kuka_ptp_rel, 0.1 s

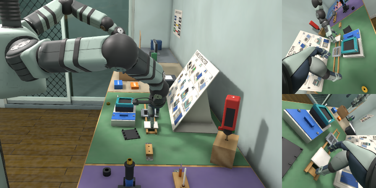R joints 114 55 41 100 23 -18 -100, 498 -243 34, 0 0 -100, 50 86 0, 70, tips 13 -2 105, 20 80 106, 6 81 105, -8 34 55. L joints 124 19 47 90 15 -32 -77, 526 11 166, 0 0 -100, -20 98 0, 66, tips 13 0 105, 20 -79 105, 5 -79 105, -8 -34 55. Torso joints 714. Base. Camera -9 -966 495, 49 79 -36, 85 -52 3

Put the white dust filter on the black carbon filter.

R: PTP_REL {A1 -0.91, A2 -0.24, A3 -0.14, A4 -0.36, A5 -0.79, A6 0.29, A7 -0.23}
R: GRIP(69.6)
L: PTP_REL {A1 0.03, A2 0.01, A3 0.00, A4 0.05, A5 0.01, A6 0.03, A7 0.01}
